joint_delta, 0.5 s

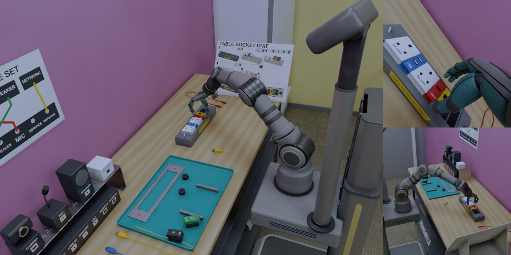R joints 9 39 -38 75 61 58 -75, 556 -239 85, 0 0 -100, 98 18 0, 55, tips 13 5 105, 18 73 106, 4 73 105. Torso joints 444. Base. Camera -57 965 900, 40 -73 -56, -90 -43 -10

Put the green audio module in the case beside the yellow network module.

R430386580623415685137506t500497500i500503500m500502500 T499 B500500500
